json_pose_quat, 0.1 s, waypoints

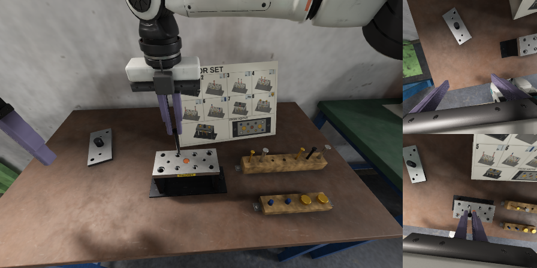R 451 66 229, 0 0 -100, 6 -100 0, 12. L 346 373 250, 0 0 -100, 0 -100 0, 128. Base. Camera 151 0 507, 71 0 -71, 0 -100 0
{"right": {"position": [0.451, 0.066, 0.229], "rotation": [0.001, 1.000, 0.031, -0.001], "gripper": 0.012}, "left": {"position": [0.346, 0.373, 0.250], "rotation": [0.000, 1.000, 0.000, 0.000], "gripper": 0.128}, "base": [0.000, 0.000, 0.000]}

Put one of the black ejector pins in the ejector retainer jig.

{"right": {"position": [0.451, 0.069, 0.223], "rotation": [-0.001, 1.000, 0.031, 0.000], "gripper": 0.000}, "left": {"position": [0.346, 0.372, 0.250]}}
